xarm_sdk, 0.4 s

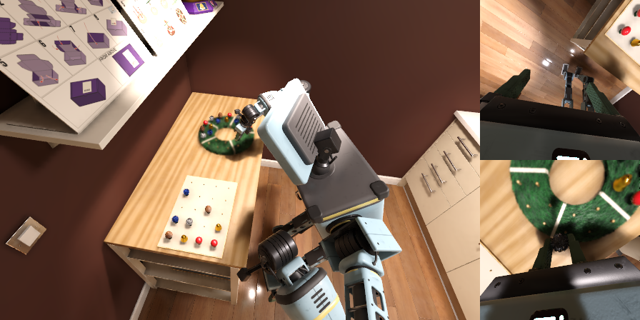R 302 -534 952, 23 -24 -94, -74 -68 -1, 30. L 364 278 1104, 1 0 -100, 0 -100 0, 110. Base. Camera 499 458 1837, -14 -66 -73, -98 18 3
right.set_servo_cartesian([302.3, -533.7, 951.7, -179.5, -19.6, -47.6])
right.set_gripper_position(235)
left.set_servo_cartesian([363.7, 278.2, 1103.9, 179.9, -0.4, 0.0])
left.set_gripper_position(850)
base.move(0.0, 0.0, 0.0)

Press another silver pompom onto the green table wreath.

right.set_servo_cartesian([237.2, -607.0, 947.5, -179.7, -19.8, -62.5])
right.set_gripper_position(2)
left.set_servo_cartesian([363.6, 278.3, 1104.0, 180.0, -0.4, 0.1])
base.move(0.0, 0.1, 0.0)
